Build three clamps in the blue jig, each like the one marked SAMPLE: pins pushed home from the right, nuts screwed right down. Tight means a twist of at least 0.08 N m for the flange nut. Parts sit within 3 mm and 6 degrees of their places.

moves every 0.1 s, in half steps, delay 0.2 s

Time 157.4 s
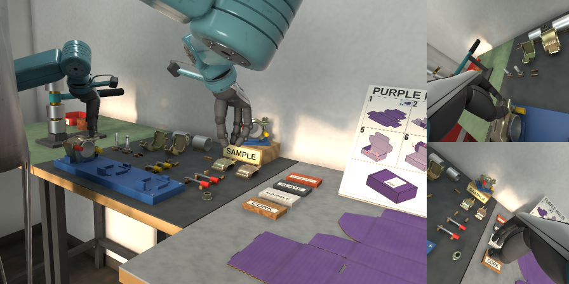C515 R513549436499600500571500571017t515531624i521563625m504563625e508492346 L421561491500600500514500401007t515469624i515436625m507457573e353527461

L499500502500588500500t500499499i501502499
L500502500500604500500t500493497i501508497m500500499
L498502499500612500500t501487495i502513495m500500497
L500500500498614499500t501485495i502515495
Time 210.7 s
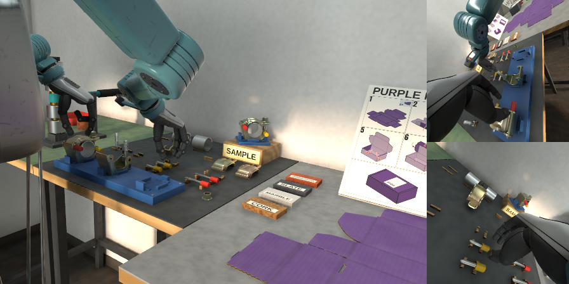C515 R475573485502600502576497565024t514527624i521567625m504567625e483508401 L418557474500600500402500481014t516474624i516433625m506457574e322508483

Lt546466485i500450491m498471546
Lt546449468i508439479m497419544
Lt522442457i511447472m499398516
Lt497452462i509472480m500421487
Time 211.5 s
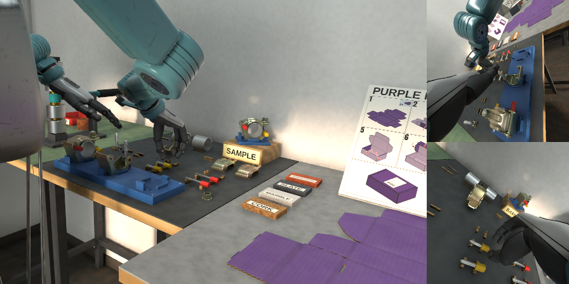C515 R475573485502600502576497565024t514527624i521567625m504567625e483508401 L418557474500600500402500481027t560398574i526359599m504353608e322508483

Lt484518518i502525518m501604473
Lt477520517i502519513m501578445
Lt481513507i501510506m501532448
Lt488506502i500508504m500504476
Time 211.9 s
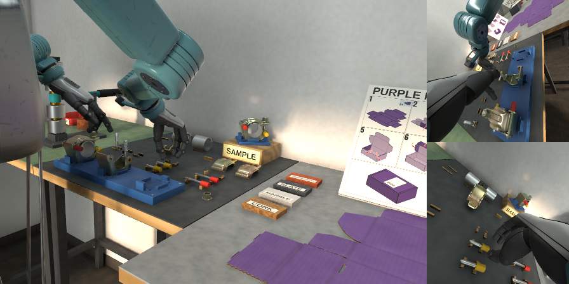C515 R475573485502600502576497565024t514527624i521567625m504567625e483508401 L418557474500600500402500481000t549411590i529379616m505448606e322508483

Lt495502500i499507503m500500493
Lt500503500m500499495
R500510500 Lt500502500m500499496
R499526502502500501500
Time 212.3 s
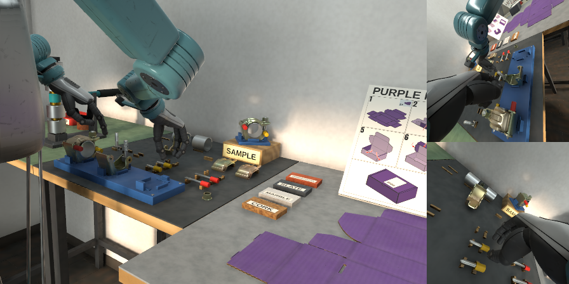C515 R475573485502600502576497565024t514527624i521567625m504567625e483508401 L418557474500600500402500481000t532420594i529389621m505461568e322508483

R499536502
R500536500
R500524500
hold
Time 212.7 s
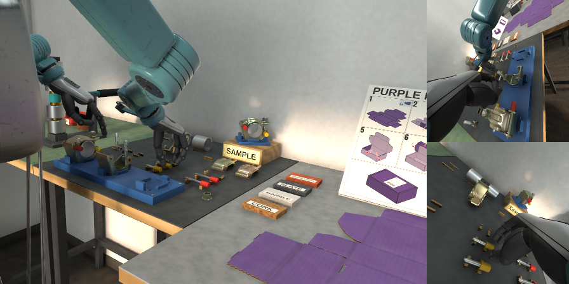C515 R475577485502600503576496565024t514527624i521567625m504567625e481510401 L418557474500600500402500481000t533421594i529390621m505460564e322508483

R500502500
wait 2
Rt500503501i501497501m499497501
Ri501497501
Rt500504500
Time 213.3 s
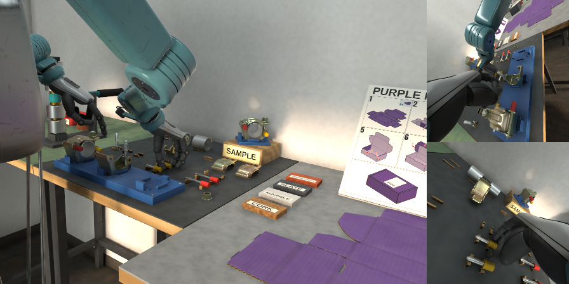C515 R475580485502600503576496565024t514527624i521567625m504567625e479511401 L418557474500600500402500481000t533421594i529390621m505460564e322508483

Rt501506500i500496499m500496500
Rt501507499i499495499m500496499
Rt501508499i499495499m500496499
Rt501509498i499496499m500496499
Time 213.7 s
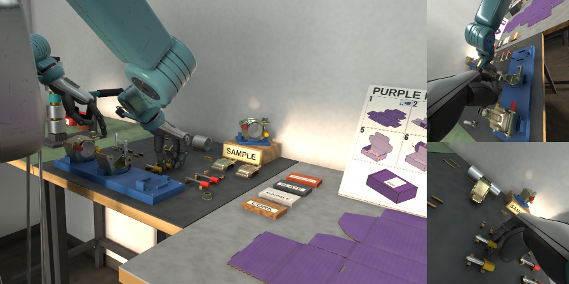C515 R475580485502600503576496565016t514532625i522562626m503563626e479511401 L418557474500600500402500481000t533421594i529390621m505460564e322508483

Rt501509498i500495499m501496499
Rt501509498m501496500
Rt501509498m500496499
Rm500496499
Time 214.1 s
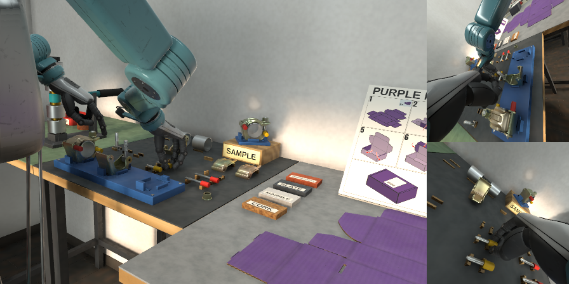C515 R475580485502600503576496565007t514537624i522559626m504558625e479511401 L418557474500600500402500481000t533421594i529390621m505460564e322508483

Rm500496498
Rt501509497
R501488502 L499502502498500499500
R501464502 L501506502498500501500
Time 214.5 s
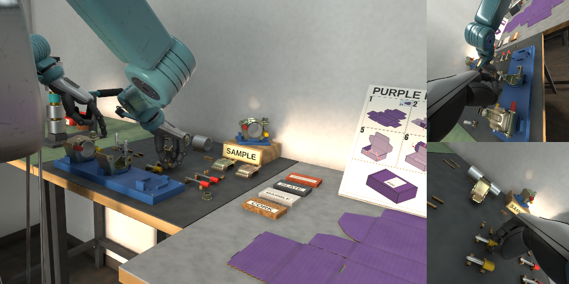C515 R475580485502600503576496565004t514537624i522560626m504553624e479511401 L418557474500600501402500481000t533421594i529390621m505460564e322508483

R499438498497500503500e532476498 L501506502
R494416490495500505500e539468500
R485418471482498512500
R472440447467498523500
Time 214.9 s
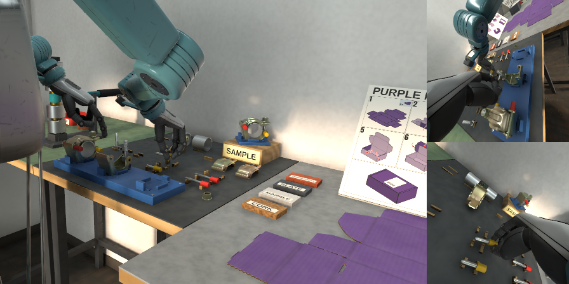C515 R475571484501600502576498565003t513539624i522561626m504553623e483508401 L418558474500600499402500481000t533422594i529390621m505460564e322508483

R463464428455496530500
R457482419450496535500
R462512430455496530500
R476552457470498519500
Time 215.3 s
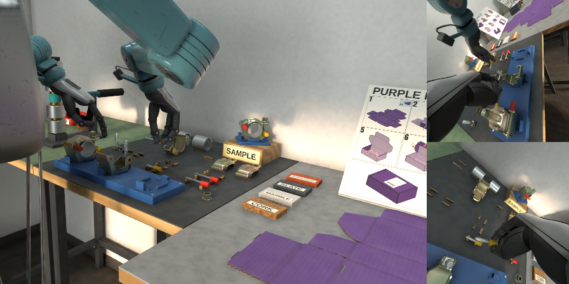C515 R468559472485596478573526563002t513539624i522561626m504553623e489504400 L418558474500600499402500481000t533422594i529390621m505460564e322508483

R487570480485500509500
R496562493
R499540498e492506500
R500518500
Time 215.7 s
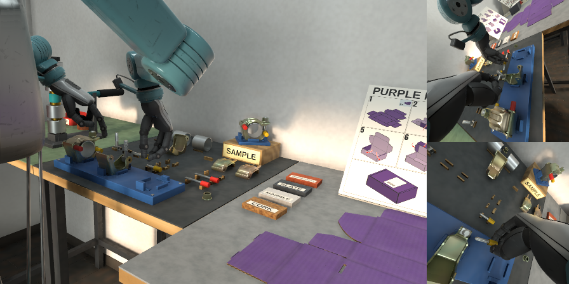C515 R463569463474588461568545557002t513539624i522561626m504553623e486507399 L418558474500600499402500481000t533422594i529390621m505460564e322508483

R500504500
hold
hold
L506504500500510500500
L513510499500520500500
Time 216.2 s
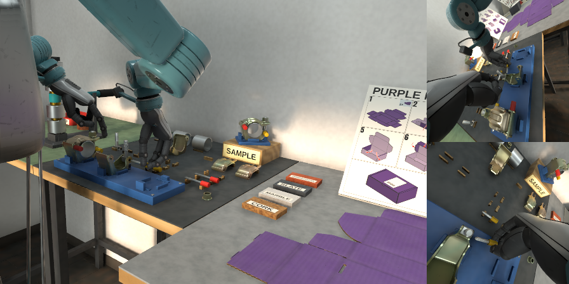C515 R463573463474588461568545557002t513539624i522561626m504553623e485507399 L418558474500600499402500481000t533422594i529390621m505460564e322508483

R498498499498506499500 L518514501500528500500
R496498499497512497500 L523518498500534500500
R494498498497514495500 L525518498500536500500
R494498498497514495500 L525520498500536500500
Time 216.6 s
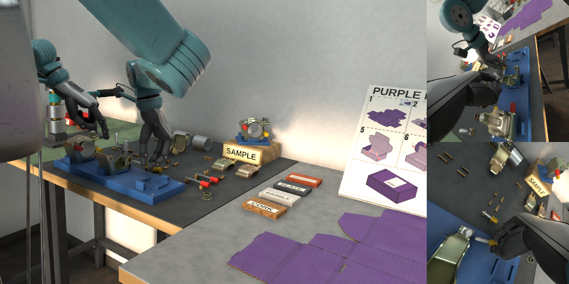C515 R463573463474588461569545556002t513539624i522561626m504553623e485507399 L420560474500600499400499494000t533422594i529390621m505460564e325507485

R494498498497514495500 L527528499501538498500
R494500498497514495500 L528538497501536498500
R494500500 L528548497500528500500
R490500506 L523552498500522500500
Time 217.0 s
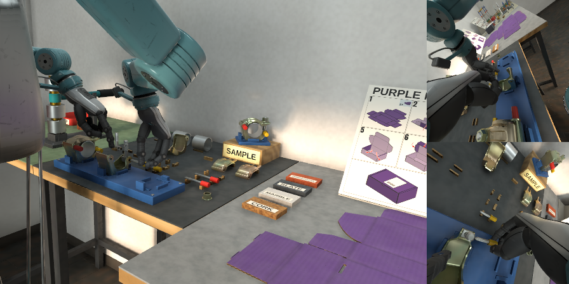C515 R462572462473588462576544548002t513539624i522561626m504553623e483508401 L426565474500600500402500521000t533422594i529390621m505460564e332506488

R490500508 L513544497e528506497
R490500506 L504530499e513504497
R495498503 L500514500
R498500501
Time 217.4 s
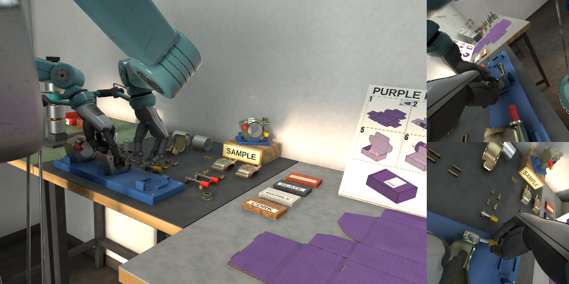C515 R460572463472588462578543544002t513539624i522561626m504553623e481508403 L430575473500600500407500536000t533422594i529390621m505460564e340507487

Rt502506499m500499500 L498506499
Rt502505499m500498500 L498506501501500502500
Rt503505499
Rt502499500i499497499m500498501
Rt502503499i499494498m500502501 L498506499
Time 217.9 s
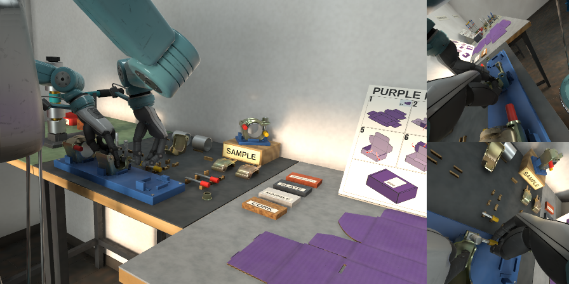C515 R459572464473589462579543544003t513539624i522561626m504553624e481508403 L431576473501600499407501536000t533422594i529390621m505460564e340508487

Rt502508498i499492498m500501500 Li500501501
Rt502512496i499490497m500500499
R497500503m500498499
R498502508
R493500511
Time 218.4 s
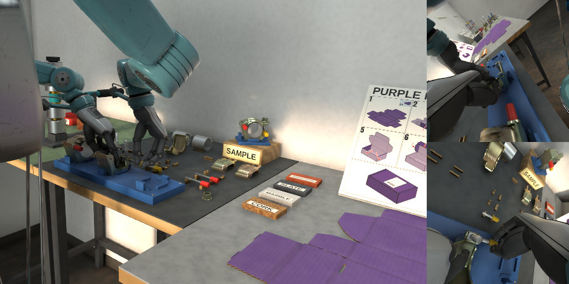C515 R459572464473588462578543544003t513539624i522561626m504553624e481508403 L431576473501600499407501536000t533422594i529390621m505460564e340508487

R487498511
R482498514
R478498515501500502500t505508498
R478496515 Li500499499
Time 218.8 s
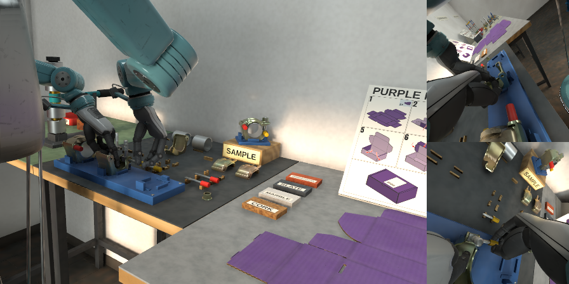C515 R459572464473588462579543544002t512540623i522561626m504554625e479508404 L431576473501600499407501536000t533422594i529390622m505460564e340508487

R480496513
R482496512
Li500501500
hold
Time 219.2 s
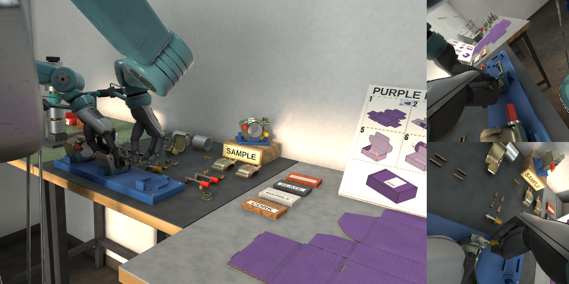C515 R457572466472588462579543544002t512541624i522561626m503555625e478508406 L431576473501600499407501536000t533422594i529390621m505460564e340508487

hold
R483496508t506508498m501495498 Li499502501
R479496511
R473496516
R470496519
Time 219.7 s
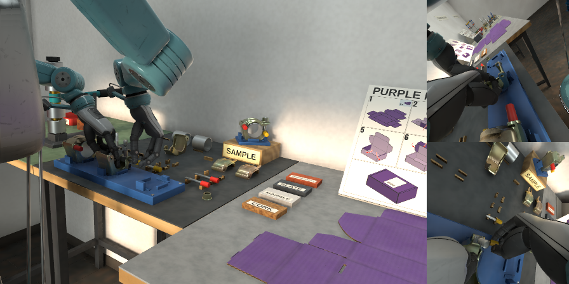C515 R457572466473588462579543543002t512541624i522561626m503555625e477508406 L431576473501600500407501536000t533422594i529389621m505460564e340508487

R468496521 Li500502501
R470496519
R476496514
R480496513t504509497m501496498 Li500502501
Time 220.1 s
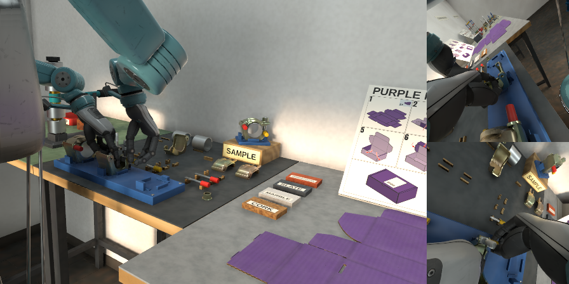C515 R453572468473588462579543543002t512541624i522561626m504555625e474508408 L431576473501600499407501536000t533422594i529390621m505460564e340508487

R487498509
R495500503 Li500501501
R501502502
R504502501
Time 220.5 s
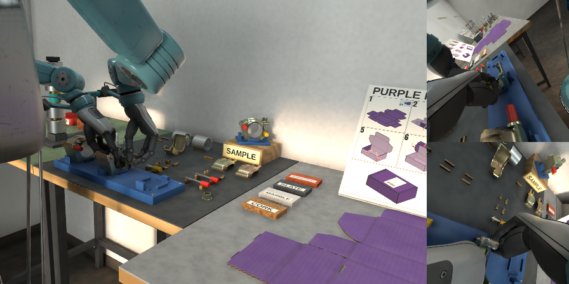C515 R453572468473588462579543543002t512541624i522562627m504556626e474507409 L431576473501600500407501536000t533422594i529390621m505460564e340508487

Li500502501
R502500501m500498499 Li500501501
Li500503501
hold
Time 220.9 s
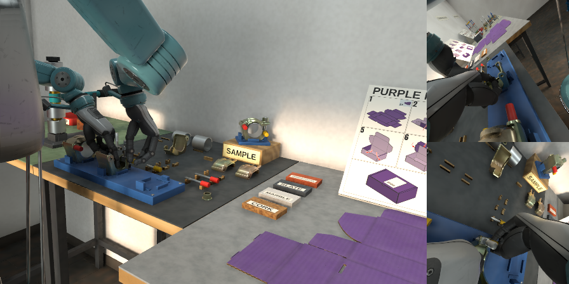C515 R454572468472588462579543544002t513540624i522561626m504554625e475508408 L431576473501600500407501536000t533422594i529389621m505460564e340508487

hold
hold
Li499502500
R502502501
hold
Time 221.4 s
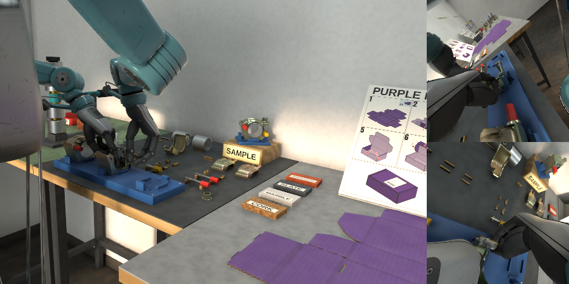C515 R454572468472588463578544544002t513540624i522561626m504554625e475508407 L431576473501600499407501536000t533422594i529390621m505460564e340508487

R502500501
R502500501 Li500503502
Li500504502
hold
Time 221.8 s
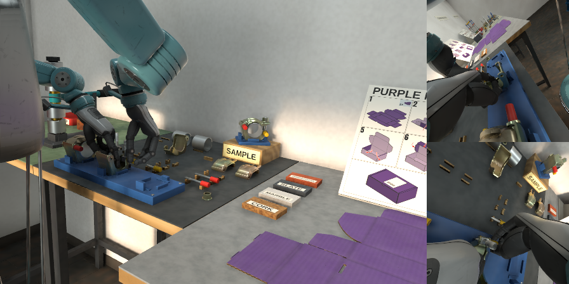C515 R454572468472588463578544544002t513540624i522561626m504554625e475508407 L431576473501600500407501536000t533422594i529389621m505460564e340508487

Rt501505499i499495499m500499500
Rt500501500i500500501m500499500
Rt500499500i500501500m500501500
Rt500499500i500502500m500502500
Rt500498500i500502499m500503500
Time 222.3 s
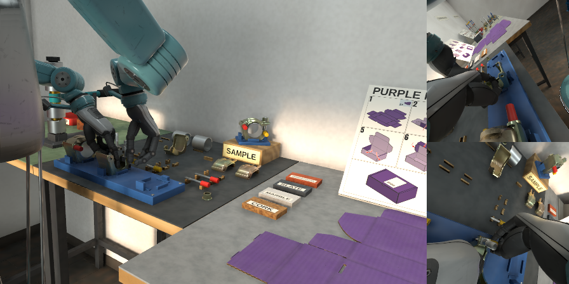C515 R454572468472588463578544544004t513539624i522561627m504554625e475508407 L431576473501600499407501536000t533422594i529390621m505460564e340508487

Rt500497500i500503500m500504500
Rt502492499i500504499m500507500
Rt502494500i499501499
Rt502496500i499498499
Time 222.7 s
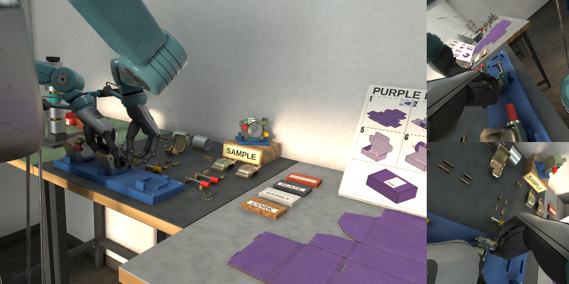C515 R454572468472588463578544544009t512537625i522564627m504557625e475508407 L431576473501600499407501536000t533422594i529390621m505460564e340508487

Li499504501
R508492494 L496500501
R523476483 L496488501
R535450478e546484481 L495470503
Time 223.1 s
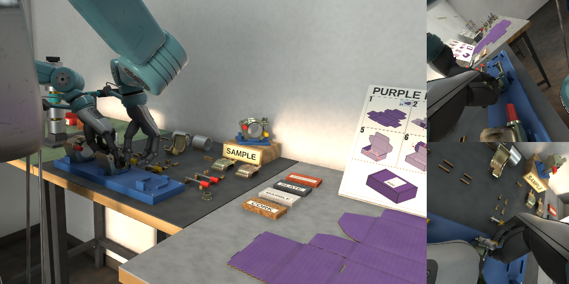C515 R454572468472588463578544544017t514531624i521564626m504563625e475508407 L431576473501600499407501536000t533422594i529390621m505460564e340508487

R536420482502498499500e554472483 L493450504i501500500
R549414494512488493500 L490436508i501497499
R570430510528474487500 L487430509
R588450521540464481500 L490436508
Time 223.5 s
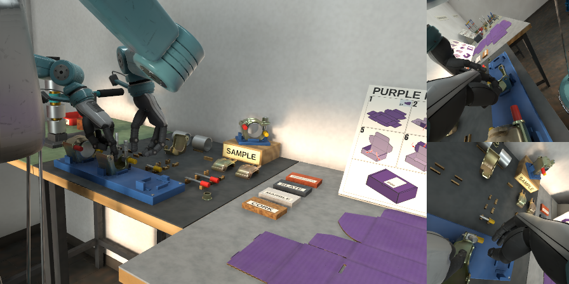C515 R460562464473589463578543545017t515531624i521563626m504563625e484505404 L430570474500600500407500536000t533422594i528393622m505460564e339505489

R594466526547460479500 L493452504
R584478526542464480500 L497470503
R563484520533472484500
R538490512521482491500 L500496500
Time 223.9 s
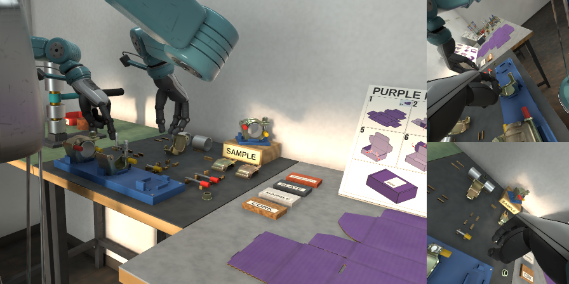C515 R478550469491598484569518571017t515531624i521563626m504563625e498500393 L427557475500600500407500536000t533422594i529391621m505460564e335500492

R517496505509492496500
L500500500
hold
hold
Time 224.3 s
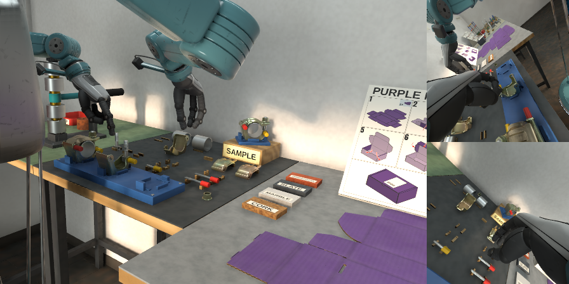C515 R487548472500600500558500581017t515531624i521563626m504563625e503498384 L427555476500600500407500536000t533422594i529391621m505460564e335499493

hold
hold
hold
R498502501
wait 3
B501500497
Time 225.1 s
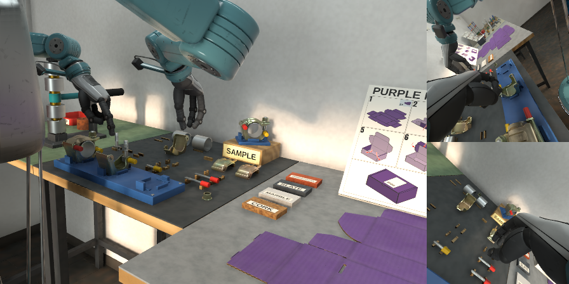C515 R487548473500600500558500581017t515531624i521563626m504563625e502498385 L427555476500600500407500536000t533422594i529391621m505460564e335499493

B502501488
B504502477
B506502465
B508503454
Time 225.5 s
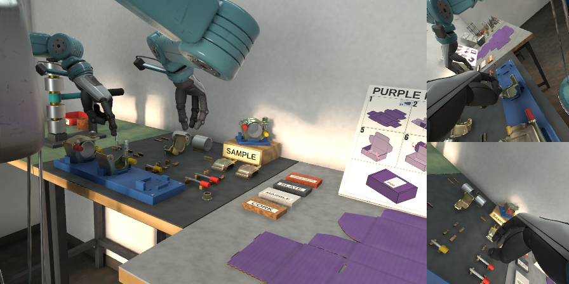C515 R489548471500600500560500580017t515531624i521563626m504563625e503498383 L430555475500600500408500539000t533422594i529391621m505460564e337499494

R502500499 B510504444
B512504437
B513504431
B513505427
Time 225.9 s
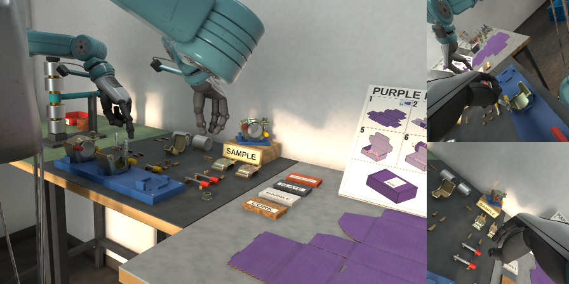C515 R503548458500600500572500570017t515531624i521563626m504563625e502498371 L444555472500600500415500552000t533422594i529391621m505460564e353499503

B513505425
B513505426
B513504429
B512504433
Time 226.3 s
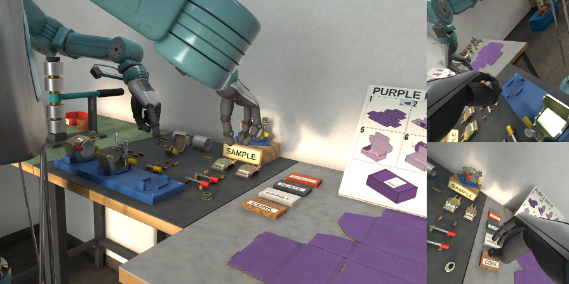C515 R518548436500600500586500552017t515531624i521563626m504563625e498498351 L464555462500600500429500570000t533422594i529391621m505460564e382499514

B511504439
B510504447
B508503457
B506502468
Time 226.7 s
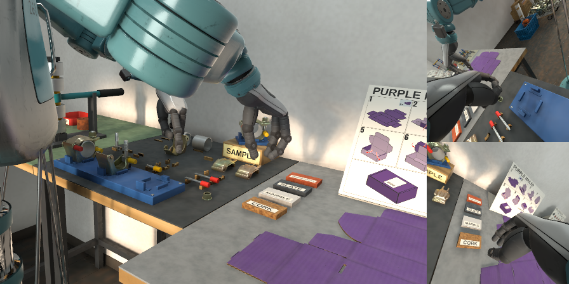C515 R527548416500600501594500535017t515531624i521563626m504563625e491498334 L479555452500600500443500582000t533422594i529391621m505460564e411499517

B503501480
B501501491
hold
hold
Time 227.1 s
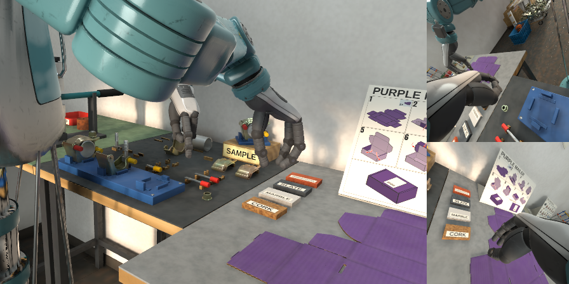C515 R530548404500600501597500525017t515531624i521563626m504563625e486498327 L486556445500600500452500587000t533422594i529391621m505460564e426499517

hold
hold
hold
hold
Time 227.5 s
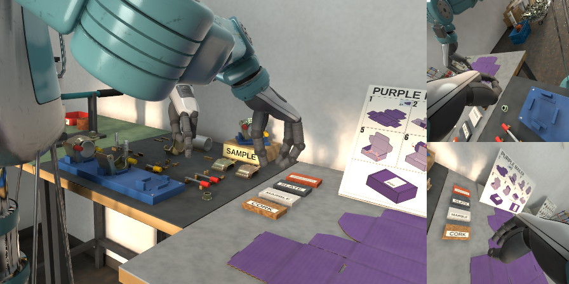C515 R530548404500600500597500525017t515531624i521563626m504563625e485498327 L486555445500600500452500588000t533422594i529391621m505460564e426499517

Lt500502502i499500500
Lt499514515i496500501m500500501
Lt494541530i491502502m500499504
Lt490568529i490503502m501498507
Lt486573515i492504502m501499506
Lt487553502i494503501m501498505
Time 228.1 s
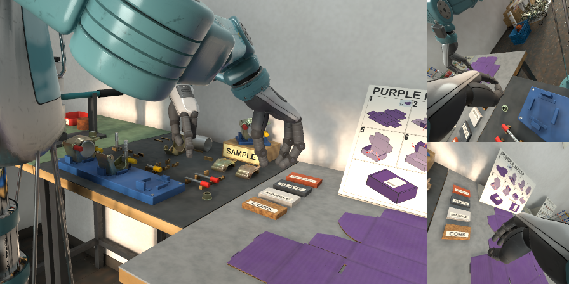C515 R530548404500600500597500525017t515531624i521563626m504563625e485498327 L486555445500600500452500588000t532435609i525390622m505460566e426499517

Lt491530496m500498504
hold
hold
L497502528t500493501i500504502
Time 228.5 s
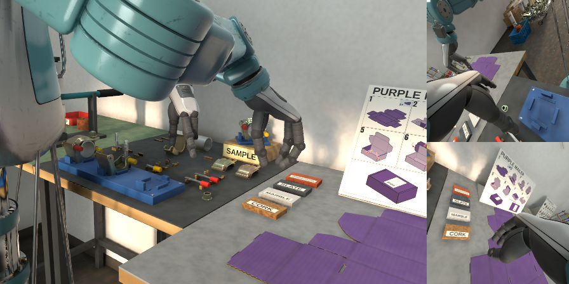C515 R530548404500600500597500525017t515531624i521563626m504563625e485498327 L486555445500600500452500588066t517507625i516394624m506457573e426499517

L495504559500498500500t500489501i500510502
L493508589501496498500t500488500i500511501
L491510605501496498500t500491498i500513497
L489510613501496498500t500491493i500511492
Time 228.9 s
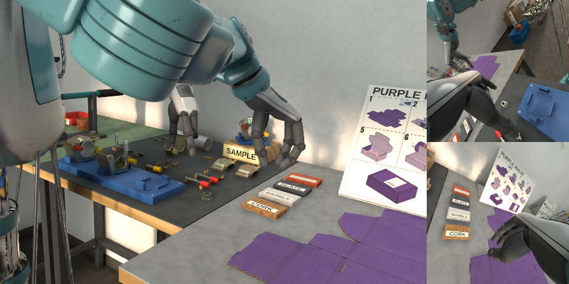C515 R530548404500600500597500525017t515531624i521563626m504563625e485498327 L486556450500600500451500587062t515505625i515399625m506456574e423498520

L491508613501496498500i500505495
L491510613502494499500t500496494i500503494
L489510613502494499500t500498499i500501500
L489510613502492499500t499495499i500505499m500500499
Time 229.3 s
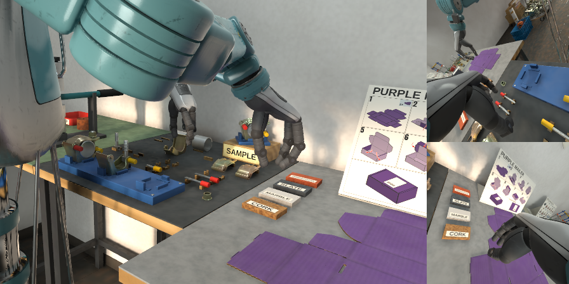C515 R530548404500600500597500525017t515531624i521563626m504563625e485498327 L484557470501600500449500586043t516494621i515414620m506456574e412492528

L491510613503490497500t500500498i500500498m500500501
L492510612505486497500t499500498i500500498m500500501
L490510611505484495500m500500501
L489510613505480495500e475480510
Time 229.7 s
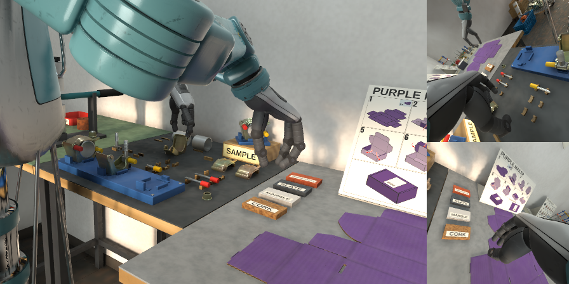C515 R530548404500600500597500525017t515531624i521563626m504563625e485498327 L482560498503600502444500583036t515489617i515418618m506456574e403488531

L489510613506478493500t500501500m500500499
L490508611508478494500
L490510611508478494500
L490510609508476494500
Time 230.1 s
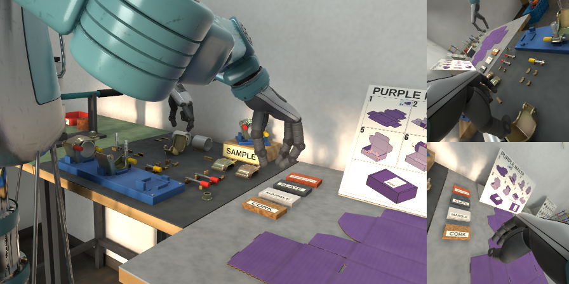C515 R530548404500600500597500525017t515531624i521563626m504563625e485498326 L480562522506600506433500574039t515490616i515416617m506456575e398484533

L490510601506478493500
L493514575505484495500
L497518545503490497500
L499514520
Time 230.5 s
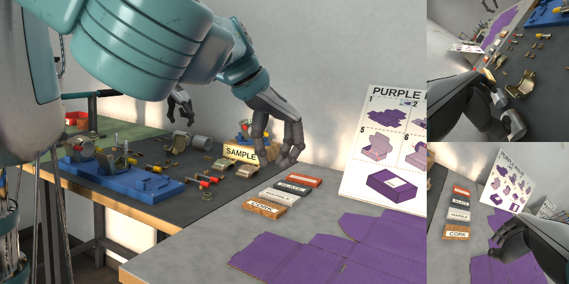C515 R530548404500600500597500525017t515531624i521563626m504563625e485498327 L478563542509599512423500563039t515491616i515416617m506456574e396485533

hold
L500500500502500501500
hold
hold
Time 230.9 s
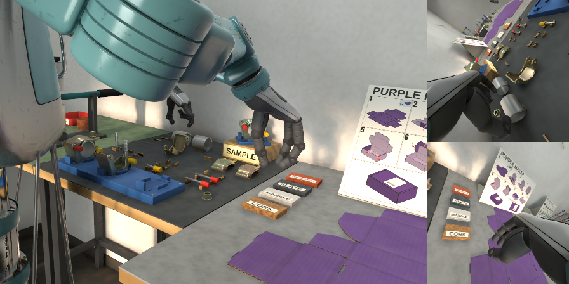C515 R530548404500600500597500525017t515531624i521563626m504563625e485498327 L477566551511599514419501558039t515491616i515416617m506456574e398487532

L501520502
L505540505500498500500
L505546503
L505540505
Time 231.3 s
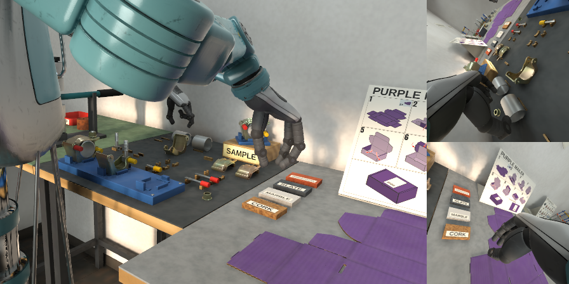C515 R530548404500600500597500525017t515531624i521563626m504563625e485498327 L477566551510598514419500558039t515491616i515416617m506456574e398488532

L503534505
L503528503
L502518501
hold
